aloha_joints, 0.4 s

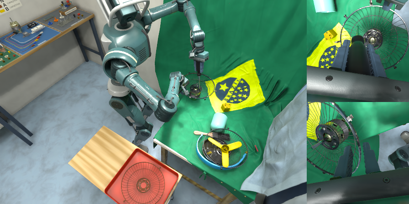R joints 75 39 -103 123 50 -60 -43, 385 -56 895, 28 31 -91, -62 -67 -42, 20. L joints 106 23 -106 101 -83 62 -51, 464 4 1041, 17 -23 -96, -76 58 -28, 29. Torso joints 447. Base. Camera 328 -888 1820, -11 61 -78, 99 14 -4
[1.856, 0.399, -1.853, 1.765, -1.454, 1.089, -0.890, 0.27, 1.315, 0.686, -1.797, 2.143, 0.873, -1.044, -0.757, 0.18, 0.447, 0.000, 0.000, 0.000]

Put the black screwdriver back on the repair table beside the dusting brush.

[1.796, 0.417, -1.858, 1.826, -1.674, 0.874, 0.000, 0.00, 1.321, 0.859, -1.679, 2.200, 0.893, -0.932, -0.649, 0.46, 0.446, 0.000, 0.000, 0.000]
